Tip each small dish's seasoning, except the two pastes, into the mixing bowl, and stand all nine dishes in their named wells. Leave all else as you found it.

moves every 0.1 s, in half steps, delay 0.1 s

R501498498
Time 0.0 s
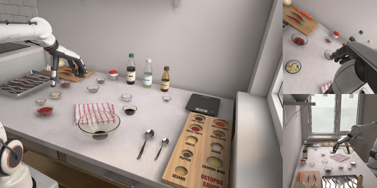C526 R410607498500600499546501589136t521485675i530648677m506649678r482650673l460647646e390539364

Ri499500500m500498500
Ri497500500m500473498r500485502l500497502
Ri494500500m501437479r501441491l502469509
Ri493500499m502423446r502417458l509424494
Rm503446439r503430425l510414454
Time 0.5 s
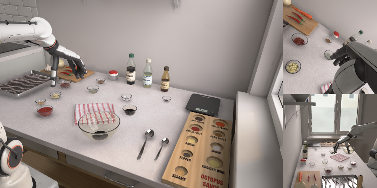C526 R410607498500600499546501589118t521484675i525648677m506599666r483607670l462626654e390539364

Rm502478457r502469435l506446436
Rm501495484l501487452
Rm500498491r501500491l499502479
Ri500501500m500500494r501500497l501502491
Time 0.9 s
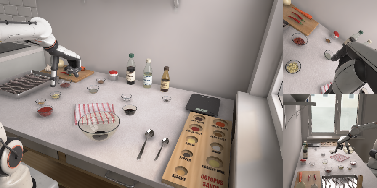C526 R410607498500600499546501589097t521484675i522643678m509562612r485557597l469554593e390539364

R504498497t500506501i500496500
R506494496501500498500t500511501i500490500l501500498
R521480490500504496500t500513501i500488500
R538464483498508495500t500513500i500489499
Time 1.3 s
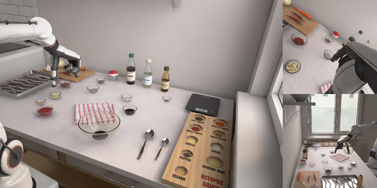C526 R410607498501600499546500589088t522491676i522638678m509562606r486557594l470556585e390539363

R559450476496510491500t499512500i499495500
R575440471491514487500t499505500i499496500
R587434466488518483500t500501500i500497500
R593434462487520482500t501505500i501492500m500500498r500500498l501500498
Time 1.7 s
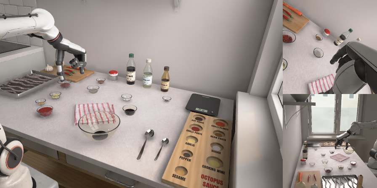C526 R425595492508600495554500584068t521505677i521627678m509562606r486557594l469555585e388539363

R595438463485520481500t500503500i500499500m500500499r499500500l501500500
R597442464483520480500i500502500
R600446461483522480500m500500501r500500501l500500501
R603450460483522480500
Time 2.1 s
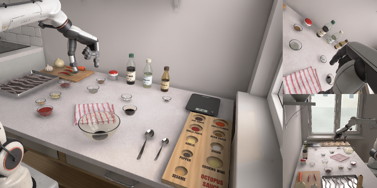C526 R446582483519597483566500575064t521508677i522625678m509562605r486557594l470556585e388538369

R602454462484518483500
R600460463485516486500
R586468467487514486500
R565474474489510490500
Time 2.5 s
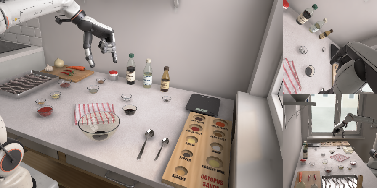C526 R467573475525592470576500565065t521508677i522625678m509562605r486557594l470555585e390537377

R539482484495506493500
R522490493
R509496496
R501498498498500499500
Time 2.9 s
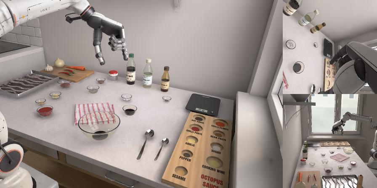C526 R475570472527590467578500562065t521508677i522626678m509562606r486557594l470555585e391537379

hold
R500500500
hold
B497497500
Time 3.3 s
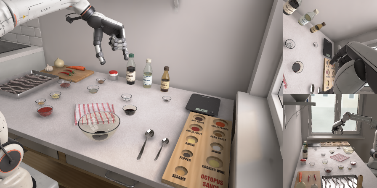C526 R475569472527590466578500562065t521508677i522626678m509562606r486557594l470555585e391537379

B488489500
B477478500
B467468500
B461463501
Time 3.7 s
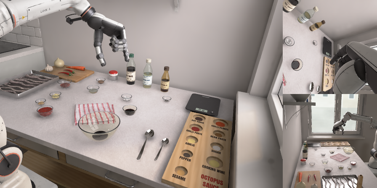C526 R477570463527590465578500562065t521508677i522626678m509562606r486557594l470555585e395537368

B458461501
B460463501
B466468500
B476477500
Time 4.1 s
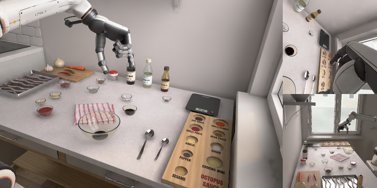C526 R484569440527590466578500563065t521508677i522626678m509562606r486557594l470555585e401537345

B487487500
hold
hold
hold
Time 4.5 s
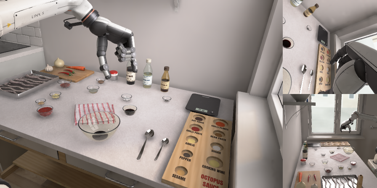C526 R486570433527590466578500563065t521508677i522626678m509562606r486557594l470555585e402537341

hold
hold
R496502503
R490504511500498500500
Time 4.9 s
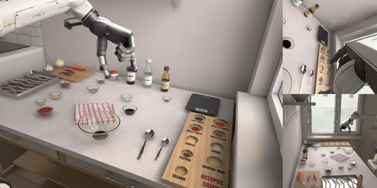C526 R485570434527590466578500563065t521508677i522626678m509562606r486557594l470555585e402537341

R472512528498494499500
R455520549499490497500
R437528571497486496500
R424532583496482495500
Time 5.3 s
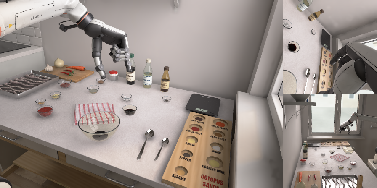C526 R477574444531589467574499568065t521508677i522626678m509562606r486557594l470555585e403537344

R418534591496478495500
R416532590497476496500
R416532590497476496500
R416534590497474496500
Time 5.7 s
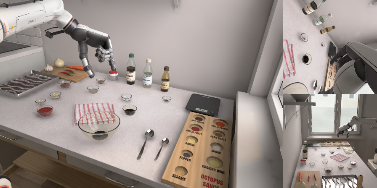C526 R461580462539586469563500578065t521508677i522626678m509562606r486557594l470555585e404538350

R416536590496472495500
R419538589496472494500
R420538587498472495500
R421540585500470496500
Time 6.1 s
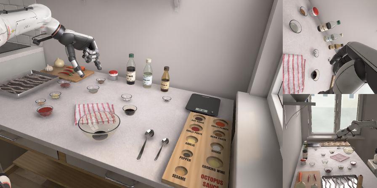C526 R442589484550583475544500590065t521508677i522626678m509562606r486557594l470555585e401541365

R419542584499468493500
R422542584499470493500
R421542585501470494500
R421542585501470494500
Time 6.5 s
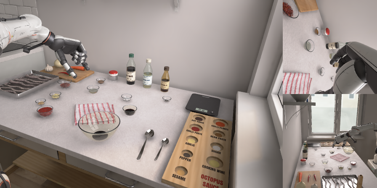C526 R424598504560579485523501597065t521508677i522626678m509562606r486557594l470555585e397545377

R422542584501470494500
R423542584501472494500
R423544584503472495500
R423546584503472495500
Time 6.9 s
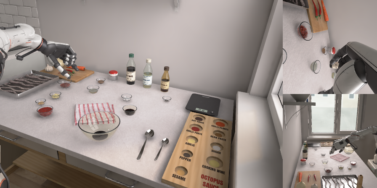C526 R407608523566575497503501600065t521508677i522626678m509562606r486557594l470555585e391553390

R424546583504474493500
R426548584505476496500
R430548581505478496500
R438546574505480496500
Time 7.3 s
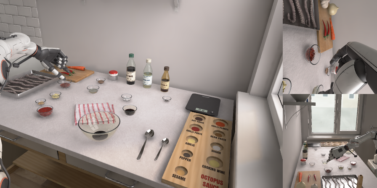C526 R393617539568573507488501599065t521508677i522626678m509562606r486557594l470555585e386562400

R451538556504484497500
R467526539504490497500
R484510523503494499500
R495504511
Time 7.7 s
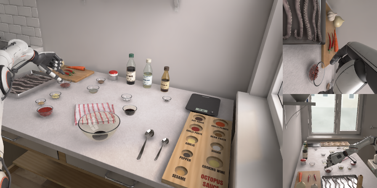C526 R383625551569571514479501598065t521508677i522626678m509562606r486557594l470555585e380575410

hold
hold
hold
hold
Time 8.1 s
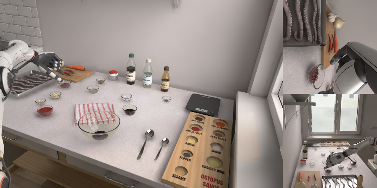C526 R382626552569571515478500598065t521508677i522626678m509562606r486557594l470555585e380576411

hold
hold
hold
R502494496
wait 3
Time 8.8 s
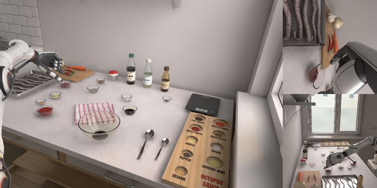C526 R383625552569571515478500598065t521508677i522626678m509562606r486557594l470555585e380576411

R503510499
R506520501502500501500
R510528503
R510524503
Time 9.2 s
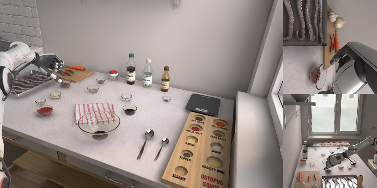C526 R383629552569571515478500598065t521508677i522626678m509562606r486557594l470555585e380576411

R508524502
R507520499t500503500i499497500
R507512499t501504500i500495500m500500499r500500499l500500499
R505504498t500502500i500498500m500499500r500501500l501500500
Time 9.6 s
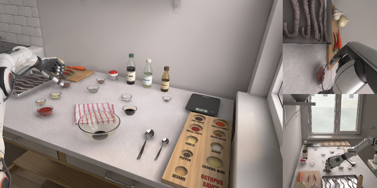C526 R385634553569571515478500598061t521510677i521623678m509562605r486557594l470556585e381577412

Rm500499500
Ri500501500m500500501r500500501
hold
Rt500505500i500494500
hold
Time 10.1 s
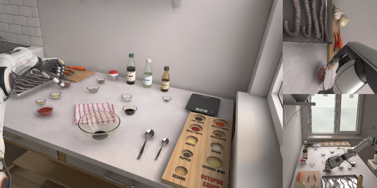C526 R385635553569571516478500598060t521510677i521623678m509562606r486557594l470555585e381577412

Rt500505500i500495500
Rt500504500i500495500
Rt500499500i500495500
Rt500502500i500498500m500500499r500500499
Rt500507500i500494500m500500497r500501497l500500498
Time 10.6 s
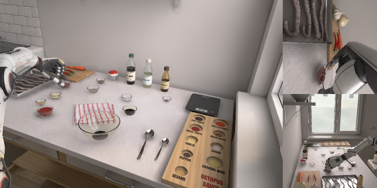C526 R385635553569571516478500598053t521514677i521615678m509562606r486557594l470555585e381577412

Rt501513499i501490499m500499495r500500496l500500496
R499494497t501513499i501489499m500500495r500500496l501500496
R499488497t501514499i501487499m500500495r500500496l501501496
R501478498t500514499m500500495r499500496l501501496
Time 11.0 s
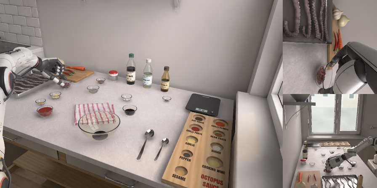C526 R385634553569571515478500598050t522516677i522615678m509562600r486557589l471556580e381577412

R502464496i501487499m500500496r499500496
R502456496m501500496r500501496l500501497
R501452498m501500496r500501496l500501497
R501464498m500500496r500501496l500501497
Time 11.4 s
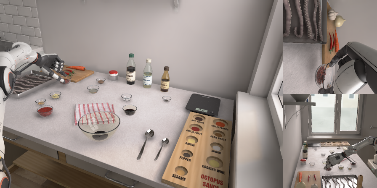C526 R385627553569571516478499598050t521517677i522615678m509562595r486557585l470557577e381576412

Rm500501496r499501497l500501497
hold
Rm500502498r500502498l500501498
R500496496
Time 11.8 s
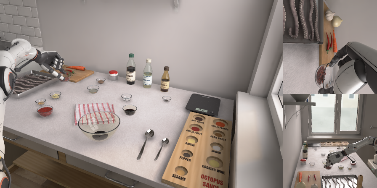C526 R385624553569571515478500598051t521517677i522615678m509563590r486559581l469559573e381576412

hold
Rm500500499r499502499
R501496498
hold
R504492493
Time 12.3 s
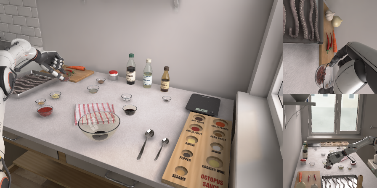C526 R385624553569571516478500598051t521517677i522615678m509564589r486561579l469559572e381576412

R510486485
R523472467500504500500
R538458447500508500500
R551446427500512500500
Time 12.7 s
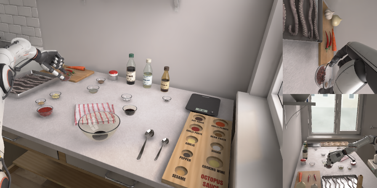C526 R388622550569571515479500598051t521517677i522615678m509564589r485561579l469559572e383572409

R562440413500514500500
R569442405499518502500
R570448401497520501500
R573458400496520498500
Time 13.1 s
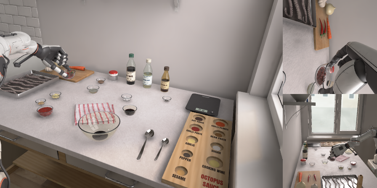C526 R402609530570571508490498600051t521517677i522615678m509564589r485561579l469559572e390552389

R574464399498522499500
R575472397497524501500
R577478393497524501500
R579488394496524498500
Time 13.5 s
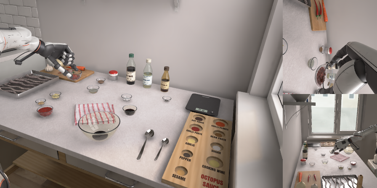C526 R418602508570571498505498600051t521517677i522615678m509564589r485561579l469559572e396543372

R579494394496524498500
R579500394497524501500
R579502394498524499500
R579508394496522498500
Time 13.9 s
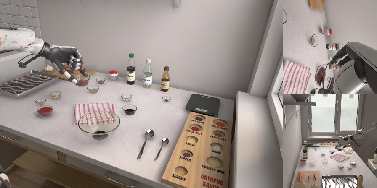C526 R435601484569571486521498598051t521517677i522615678m509564589r485561579l469559572e400539356

R578514396497522501500
R578516396499522502500
R579518394499520506500
R575522392503518515500
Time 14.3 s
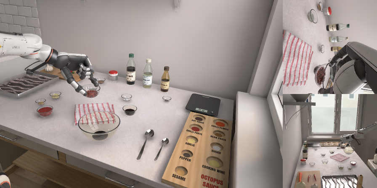C526 R449604464566572477534499594051t521517677i522615678m509564589r485561579l469559572e402537344

R571524395511516528500
R559524406515512537500
R545520424518508540500
R526516448520506539500
